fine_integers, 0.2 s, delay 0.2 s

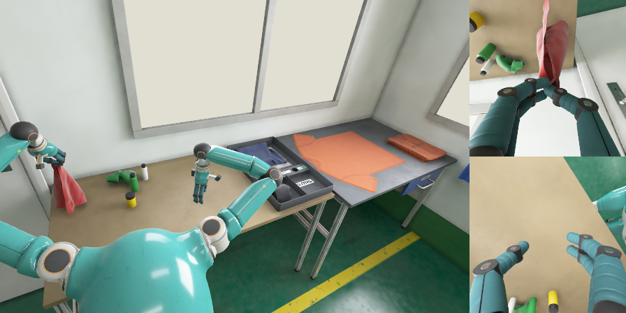R 370 -241 952, -1 0 -100, -89 46 1, 59, tips 0 -39 145, 12 37 147, -12 38 147. L 547 334 1081, 50 -2 -86, 5 100 0, 0, tips 0 3 141, 12 -6 144, -12 -7 145. Base. Camera -456 -79 1727, 78 -28 -55, -29 -95 8
37050,-24116,95213,16236,-26853,-96,5940,0,-3871,14524,1152,3750,14690,-1151,3807,14685,54748,33358,108100,707,26131,-148,0,0,307,14113,1152,-555,14386,-1152,-734,14456,0,0,0

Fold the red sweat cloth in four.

37044,-24118,95216,16237,-26854,-96,5997,0,-3901,14527,1151,3785,14693,-1151,3843,14688,53583,31007,111216,1347,25116,-475,0,0,-1050,13321,1151,626,13788,-1151,551,13829,-1,-11,0
